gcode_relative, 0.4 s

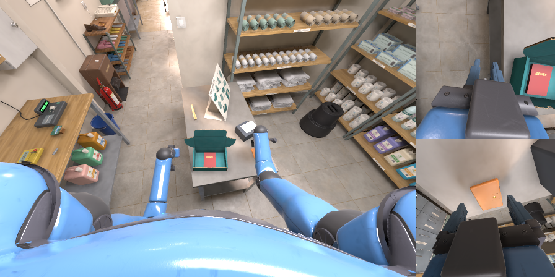R 579 -315 75, 3 -24 -97, 100 6 1, 94. L 508 245 114, 53 3 -85, 6 -100 0, 26. Base. Camera 100 4 929, 54 3 -84, 6 -100 0

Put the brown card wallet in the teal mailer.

T1 G91 G1 X4.1 Y-13.1 Z-1.4 A-0.5 B0.5 C5.4 S94.0
